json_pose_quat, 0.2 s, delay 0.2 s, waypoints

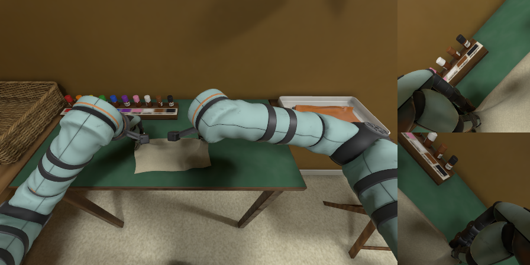R 514 -9 104, 1 1 -100, 100 3 1, 0, tips 10 34 104, 18 39 104, 4 45 104. L 514 177 93, 1 0 -100, -100 -3 -1, 0, tips 15 -30 104, 17 -41 105, 3 -37 105. Base. Head 0 34. Camera 217 1 470, 65 0 -76, 0 -100 0
{"right": {"position": [0.514, -0.009, 0.104], "rotation": [0.000, 0.695, 0.719, 0.004], "gripper": 0.000, "thumb": [0.010, 0.034, 0.104], "index": [0.018, 0.039, 0.104], "middle": [0.004, 0.045, 0.104]}, "left": {"position": [0.514, 0.177, 0.093], "rotation": [0.005, -0.719, 0.695, -0.004], "gripper": 0.000, "thumb": [0.015, -0.030, 0.104], "index": [0.017, -0.041, 0.105], "middle": [0.003, -0.037, 0.105]}, "base": [0.000, 0.000, 0.000], "head": [0.002, 0.599]}

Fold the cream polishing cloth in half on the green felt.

{"right": {"position": [0.486, -0.009, 0.130], "rotation": [0.001, 0.705, 0.709, -0.001], "thumb": [0.015, 0.051, 0.096], "index": [0.015, 0.025, 0.098], "middle": [0.004, 0.041, 0.103]}, "left": {"position": [0.486, 0.179, 0.127], "rotation": [0.000, -0.711, 0.703, 0.001], "thumb": [0.015, -0.047, 0.097], "index": [0.016, -0.028, 0.099], "middle": [0.004, -0.034, 0.102]}}
